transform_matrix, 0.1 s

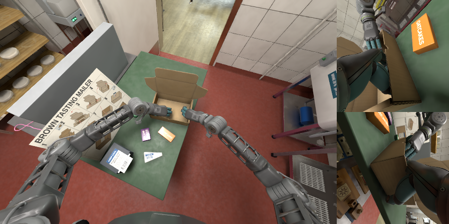R 532 -107 888, 67 4 -75, 7 99 12, 40, tips 15 19 124, 21 74 125, 4 74 125, -13 75 121. L 510 66 884, 34 -5 -94, 4 100 -4, 61, tips 15 -9 125, 21 -84 125, 4 -84 125, -13 -85 121. Base. Head 5 66. Camera 220 5 1567, 41 3 -91, 8 -100 0
right matrix: -0.743 0.068 0.666 0.532 0.128 0.991 0.041 -0.107 -0.657 0.116 -0.745 0.888; gripper: 0.040; thumb: 0.015 0.019 0.124; index: 0.021 0.074 0.125; middle: 0.004 0.074 0.125; ring: -0.013 0.075 0.121
left matrix: -0.938 0.036 0.344 0.510 0.019 0.998 -0.053 0.066 -0.345 -0.043 -0.938 0.884; gripper: 0.061; thumb: 0.015 -0.009 0.125; index: 0.021 -0.084 0.125; middle: 0.004 -0.084 0.125; ring: -0.013 -0.085 0.121
base: 0.000 0.000 0.000
head: 0.081 1.152

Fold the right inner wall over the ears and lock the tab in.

right matrix: -0.738 0.066 0.672 0.529 0.124 0.992 0.039 -0.107 -0.664 0.112 -0.740 0.883; index: 0.021 0.075 0.125
left matrix: -0.938 0.035 0.346 0.508 0.017 0.998 -0.055 0.066 -0.347 -0.045 -0.937 0.883; gripper: 0.060; thumb: 0.016 -0.008 0.125; middle: 0.004 -0.085 0.125; ring: -0.013 -0.084 0.122
